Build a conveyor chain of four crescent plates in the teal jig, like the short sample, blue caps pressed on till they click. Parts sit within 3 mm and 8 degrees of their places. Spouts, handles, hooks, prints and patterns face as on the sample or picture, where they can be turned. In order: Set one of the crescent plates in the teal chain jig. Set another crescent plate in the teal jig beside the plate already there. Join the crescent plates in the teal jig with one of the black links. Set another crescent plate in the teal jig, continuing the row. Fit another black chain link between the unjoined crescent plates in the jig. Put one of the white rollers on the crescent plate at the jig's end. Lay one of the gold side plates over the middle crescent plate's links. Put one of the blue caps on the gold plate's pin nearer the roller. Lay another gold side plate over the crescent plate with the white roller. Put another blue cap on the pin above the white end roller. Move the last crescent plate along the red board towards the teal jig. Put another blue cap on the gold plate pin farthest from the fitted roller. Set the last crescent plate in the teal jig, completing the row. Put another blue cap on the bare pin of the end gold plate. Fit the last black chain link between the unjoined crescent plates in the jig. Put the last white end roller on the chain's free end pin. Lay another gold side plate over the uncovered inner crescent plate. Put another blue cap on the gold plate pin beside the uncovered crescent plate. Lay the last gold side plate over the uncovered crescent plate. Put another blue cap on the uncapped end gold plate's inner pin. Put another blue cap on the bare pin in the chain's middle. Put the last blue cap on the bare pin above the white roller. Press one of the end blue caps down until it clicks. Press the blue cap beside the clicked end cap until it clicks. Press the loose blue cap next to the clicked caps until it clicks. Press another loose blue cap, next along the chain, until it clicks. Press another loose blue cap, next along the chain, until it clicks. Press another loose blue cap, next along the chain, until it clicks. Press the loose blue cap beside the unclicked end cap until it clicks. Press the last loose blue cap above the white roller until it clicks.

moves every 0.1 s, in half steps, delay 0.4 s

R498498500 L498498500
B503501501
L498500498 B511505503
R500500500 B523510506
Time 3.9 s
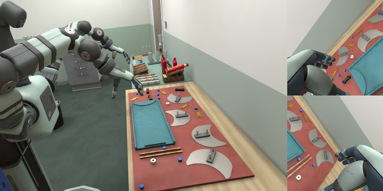C525 R478571405500600500598500520081t513490603i518589604m503590605r489590602e412526350 L459571514499600500402499479081t513510603i518411604m503411605r489410602e374525537

B534515508
B542518510
B548521512
B552522513
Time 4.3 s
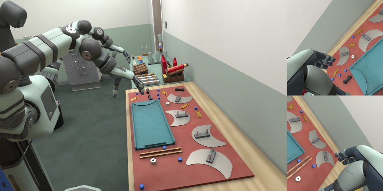C525 R480571406500600501598500520081t513490603i518589604m503590605r489590602e414526351 L460570516499600500402500479081t513510603i518411604m503411605r489410602e376525538

R494498499 B552522513
B549521513
B544519512
B537516509
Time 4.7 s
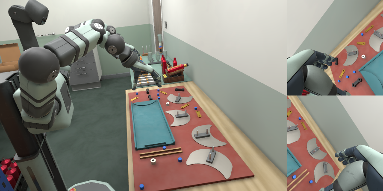C525 R496571421499600500597501523081t513490603i518589604m503590605r489590602e431526364 L473571529499600500403499476081t513510603i518411604m503411605r489410602e388525549

L493496497 B528512507
B517507504
hold
hold
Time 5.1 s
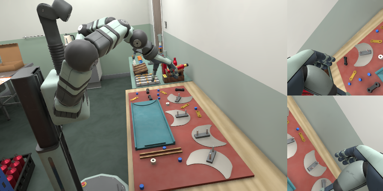C525 R517571442499600500596501527081t513490603i518589604m503590605r489590602e453526380 L490571549499600500404499472081t513510603i518411604m503411605r489410602e402525564

hold
hold
hold
hold
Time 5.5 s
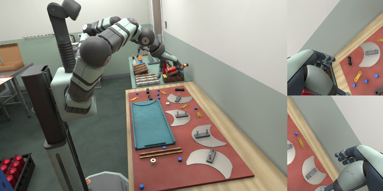C525 R522571447499600500596501528081t513490603i518589604m503590605r489590602e460526386 L494571555499600500404499471081t513510603i518411604m503411605r489410602e407525570

hold
hold
hold
hold
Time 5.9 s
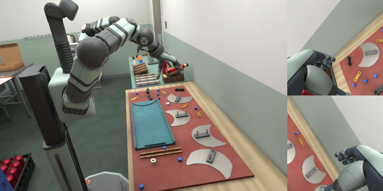C525 R522571446499600500596501528081t513490603i518589604m503590605r489590602e460526386 L494571554499600500404499471081t513510603i518411604m503411605r489410602e408525569

hold
hold
Li501500500r500511501
Lm501500500r500539494
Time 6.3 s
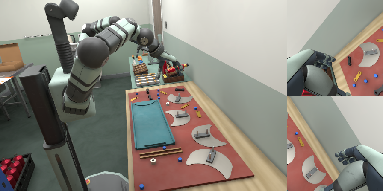C525 R522571446500600500596500528081t513490603i518589604m503590605r489590602e460526386 L493571554499600500404499471081t513510603i518411604m503411605r489410602e407525569

Li502500500m502500500r501551474
Lr502540458
Lr502518462
Lr501504479
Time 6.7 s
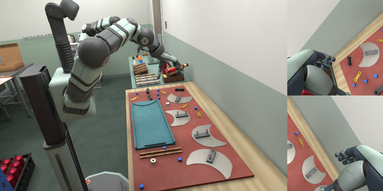C525 R522571446499600500596501528081t513490603i518589604m503590605r489590602e460526386 L494571554499600500404499471081t513510603i518411604m503411605r489413603e408525569

hold
Lr500500497
hold
Ri501500500r500489501
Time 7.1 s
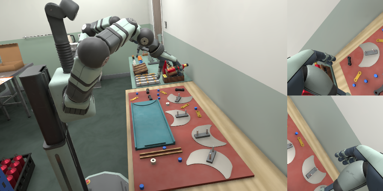C525 R522571446499600500596500528081t513490603i518589604m503590605r489590602e460526386 L494571554499600500404499471081t513510603i520411604m505411605r491466564e408525569

Rm501500500r500467495
Ri502500500m502500500r501449473
Rr502457459
Rr502479461
Rr501496478
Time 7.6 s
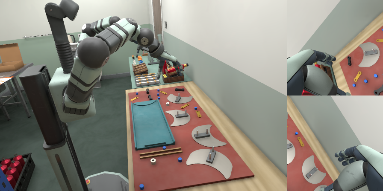C525 R522571446499600500596500528081t513490603i518589604m503590605r489587603e460526386 L494571554499600500404499471081t513511603i520411604m505411605r492466556e408525569

hold
Rt500501500m500499500 Lt500499500i500503501m500501500
R505514497r500500499 L508512498500504500500t500496501i500507501m500504500
R518534496500502500500 L522530496500510500500t500493501i500510501m500507500
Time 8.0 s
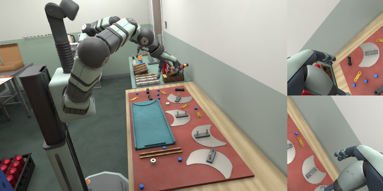C525 R522571446499600500596500528081t513490603i520589604m505590605r491533561e460526386 L494571554499600500404499471081t513511603i520411604m505411605r492466556e408525569

R533560493500504500500 L540552494500516500500t500491501i500510500m500510500
R543580491500506500500 L554568493500522500500t500490500i500510500m500511500
R549592490500506500500 L562580494500524500500t500489500i500504500m500511500
R551594490500506500500 L564582491500526498500t500496500i500504500m500505500
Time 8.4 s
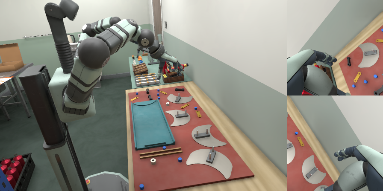C525 R523573446500600500596500528081t513491603i520589604m505589605r492534556e461527386 L495573554499600500404499473081t513508604i520417606m505413605r492466556e408526569

R551594490500506500500 L564582491500526498500t500495500i500503500m500505500
R549594490500506498500 L562582492500526498500t500493500
R549594490500506498500e545550511 L564582491500526498500t499500500i500499500m500501500
R549594490502506500500 L564582491500528498500t500499500i500501500m500501500
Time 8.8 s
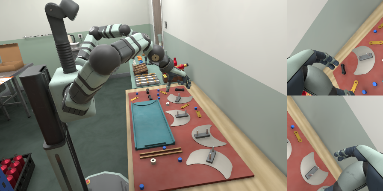C525 R532591444499600500597501524081t513491603i520589604m505589605r492534556e468532386 L507588552498600500401498489057t513496604i520427606m505426605r492466556e417531571

R551596490502508500500 L564582493500528500500
R551594490 L562582494500526500500
R547592493500506498500 L562582492500526498500
R541588492500506500500 L562580492502526498500
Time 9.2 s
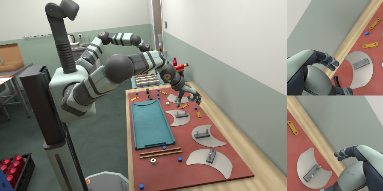C525 R542608443499600499598501520081t513491603i520589604m505589605r492534556e477541388 L519603551499600500400499506050t513491605i520429606m505429605r492466556e429540571

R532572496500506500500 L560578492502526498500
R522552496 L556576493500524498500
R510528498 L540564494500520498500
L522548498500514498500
